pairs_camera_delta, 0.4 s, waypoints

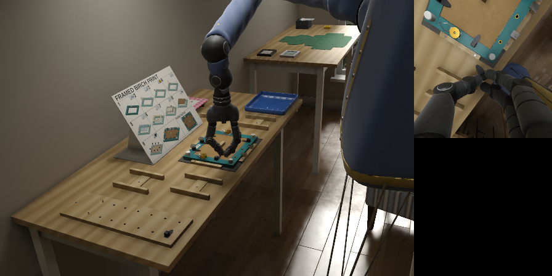R 62 43 1493, 7 91 41, 100 -7 0, 0, tips 0 -13 176, 15 14 178, -15 5 176. Base. Camera 773, -6 -90 -43

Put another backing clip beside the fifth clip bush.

position x=+63 y=-48 z=+110 rotation rx=-1.4 ry=-22.5 rz=-10.8 thumb thumb_x=+0 thumb_y=+5 thumb_z=-2 index index_x=+0 index_y=-7 index_z=-2 middle middle_x=+0 middle_y=+0 middle_z=+0 | base forward=+0 left=+0 turn_left=+0.0
